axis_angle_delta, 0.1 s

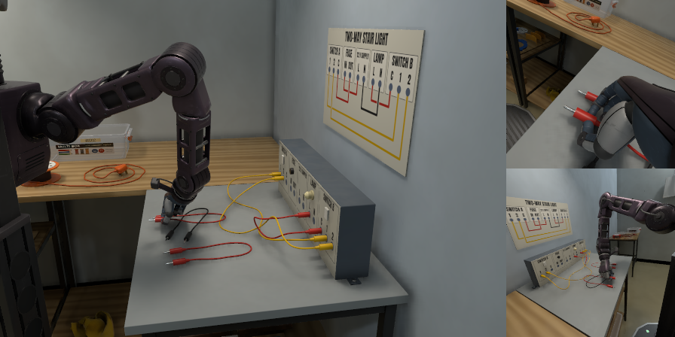R 169 -334 815, -14 35 -93, 93 37 0, 1, tips 15 28 89, 16 47 91, 6 37 57, -8 33 51, -17 33 47. Base. Camera -782 -731 1309, 93 15 -32, 16 -99 0

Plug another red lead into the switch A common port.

position: -0.1 -0.1 1.6; gripper: 0.0; thumb: 0.2 1.5 -0.8; index: 0.3 -1.5 -1.0; middle: 0.0 0.0 -0.1; ring: 0.0 0.0 -0.1; little: 0.0 0.0 -0.1
base: 0.0 0.0 0.0
